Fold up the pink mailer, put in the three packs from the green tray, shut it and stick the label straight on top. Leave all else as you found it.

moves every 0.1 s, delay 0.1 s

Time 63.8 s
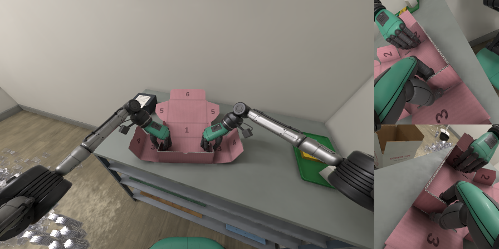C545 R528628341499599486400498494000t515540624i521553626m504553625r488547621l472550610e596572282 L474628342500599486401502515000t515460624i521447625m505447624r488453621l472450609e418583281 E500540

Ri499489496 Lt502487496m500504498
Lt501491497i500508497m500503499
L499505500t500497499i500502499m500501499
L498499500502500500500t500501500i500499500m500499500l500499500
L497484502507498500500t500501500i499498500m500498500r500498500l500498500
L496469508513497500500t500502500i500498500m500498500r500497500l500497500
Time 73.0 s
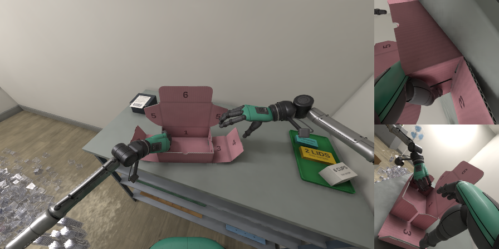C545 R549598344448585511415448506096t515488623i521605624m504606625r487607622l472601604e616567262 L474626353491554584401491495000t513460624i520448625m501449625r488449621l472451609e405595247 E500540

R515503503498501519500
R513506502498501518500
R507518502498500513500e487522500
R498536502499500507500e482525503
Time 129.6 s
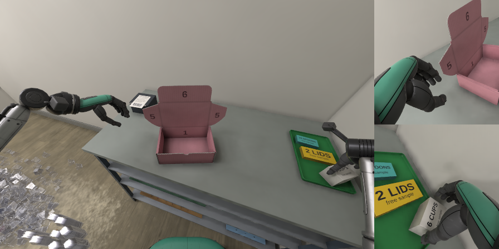C545 R646620313512599503596488524088t515495625i521598625m504598626r487598622l473597606e587604230 L441587347542591504452526416028t515475625i521432625m504431626r488431622l473429609e387576249 E500540

R500514499
hold
R500500500
Rt500502500i500498500m500498500r500497500l500497501
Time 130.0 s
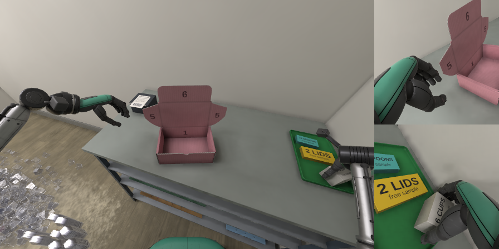C545 R646625313512599503596488524088t515495625i521598625m504598626r487598622l473597606e586604229 L441587347542591504452526416028t515475625i521432625m504431626r488431622l473429609e387576249 E500540

Rt500504500i500495500m500496500r500495500l500495502
Rl500495502
Rt500504500i500496500m500496500r500495500l499494501
Rt500504500i500496500m500496500r500495500l499495501
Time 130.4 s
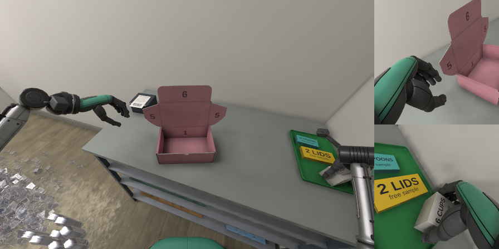C545 R646625313512599503596488524080t515499625i521593626m504594626r487594622l473590609e586604229 L441587347542591504452526416028t515475625i521432625m504431626r488431622l473429609e387576249 E500540

Ri500496500m500496500r500495500l499497500
Rt500503500i500496500m500495500r500495500l499501499
Rt500503500i500496500m500495500r500495500l499503498
Rt500503500i500495500m500495500r500495500l499503498
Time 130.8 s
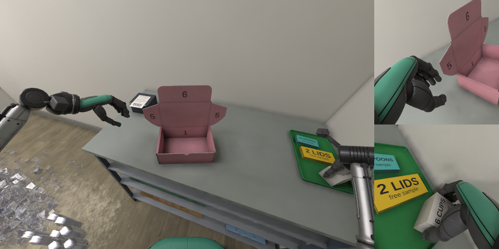C545 R646625313512599503596488524071t515502625i521589625m504589626r487588622l473583611e586604229 L441587347542591504452526416028t515475625i521432625m504431626r488431622l473429609e387576249 E500540

Rt500498500i500500499m500495500r500501500l499505498
Ri500501500m500499500l499508498
Rt500505500i500499500r500499500
Rt500512500i500495500m500500499r500499500
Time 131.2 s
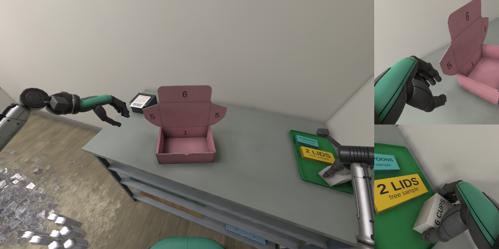C545 R646625313512599503596488524072t515500625i521588625m504586626r487588622l473586610e586604229 L441587347542591504452526416028t515475625i521432625m504431626r488431622l473429609e387576249 E500540

Rt500514500i500493500m500497499
Rt500511500m500495499r500498500
Rt500511500i500492500m500493499
hold
Rm500495500
Rt500512500r500498500
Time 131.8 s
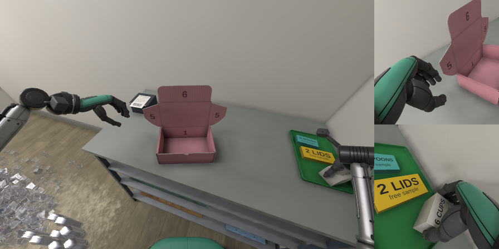C545 R646625313512599503596488524067t515503624i521586625m504586625r487586622l472590609e586604229 L441587347542591504452526416028t515475625i521432625m504431626r488431622l473429609e387576249 E500540

hold
R500490500
R500473500
R500456500e514494510
R500446500
